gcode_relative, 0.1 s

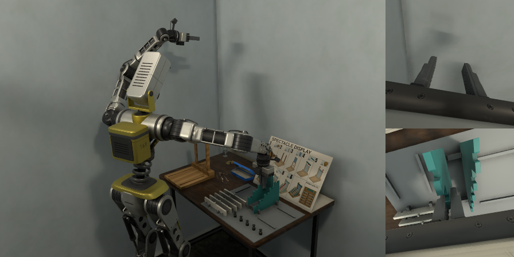R 343 -513 117, 0 0 -100, -39 -92 0, 5. L 539 -8 848, 90 -39 -17, -39 -92 0, 48. Base. Camera -1162 -1115 1018, 78 53 -33, 55 -84 -6

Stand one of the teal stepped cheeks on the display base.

T1 G91 G1 X0.6 Y18.8 Z8.7 A0.0 B0.0 C0.0 S0.3
